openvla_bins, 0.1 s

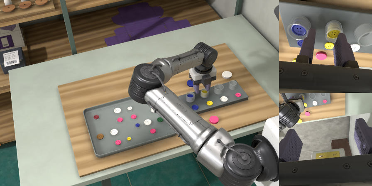R 377 -368 1271, 5 70 71, 95 -26 19, 94. L 253 -23 1473, 5 70 71, 96 -22 14, 35. Base. Camera 1949, -5 -70 -71

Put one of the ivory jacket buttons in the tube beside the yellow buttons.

128 128 128 128 128 128 255 110 132 125 128 132 132 107 128 128 128
